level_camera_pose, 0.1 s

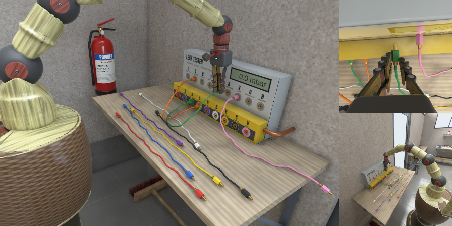R 244 356 1015, 10 99 6, 54 0 -84, 16. Base. Camera 527, 2 43 90, 100 -4 0
R561589504510599506554500416016 B500500500

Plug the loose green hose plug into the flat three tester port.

R563593505511599507557500418000
